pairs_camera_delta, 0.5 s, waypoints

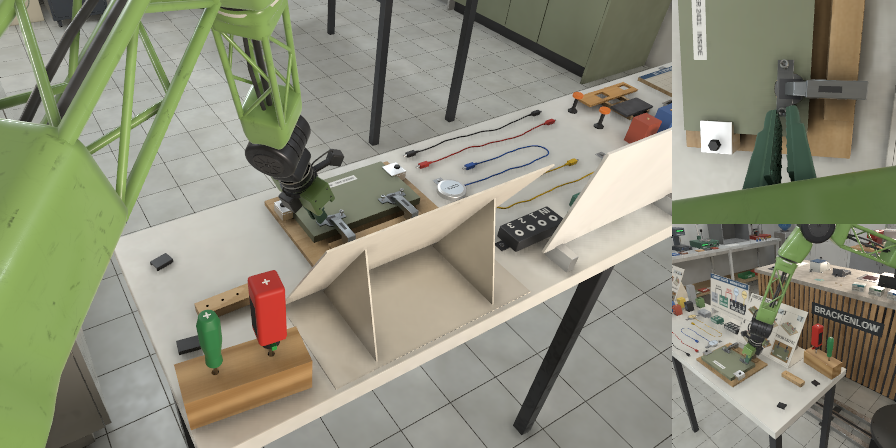R -32 -11 1120, 26 51 82, 72 47 -51, 8. Base. Camera 776, 3 -75 -66

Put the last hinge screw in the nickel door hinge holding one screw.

position x=+0 y=+7 z=+7 rotation rx=+0.1 ry=+0.1 rz=+0.0 grip=-8 | base forward=+0 left=+0 turn_left=+0.0
